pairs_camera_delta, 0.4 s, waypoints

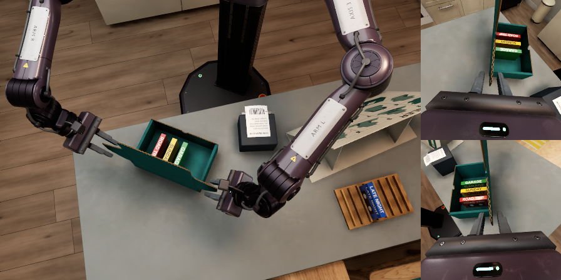R -294 24 956, 63 46 63, -37 88 -28, 28. L 4 138 917, -62 0 79, 37 -88 29, 28. Base. Camera 1075, 0 -32 -95

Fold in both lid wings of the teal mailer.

R: position x=+0 y=+1 z=+0 rotation rx=-0.1 ry=+0.0 rz=+0.1 grip=-28 | L: position x=+0 y=+0 z=+0 rotation rx=+0.0 ry=+0.1 rz=+0.1 grip=-28 | base forward=+0 left=+0 turn_left=+0.0
